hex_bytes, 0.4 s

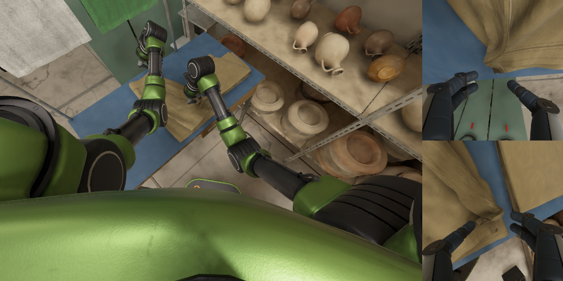R -51 658 482, 18 91 37, 81 -35 47, 60, tips 0 -39 145, 12 38 146, -12 38 146. L -321 657 691, -13 91 39, -90 5 -43, 50, tips 0 34 145, 12 -33 147, -12 -32 146. Base. Camera 1549, 0 94 35, 100 0 0

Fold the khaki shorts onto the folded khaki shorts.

7D87B07FF7B18356F686380080080080080080080080080080B8228117E57C36E599C800800800800800800800800800800800800
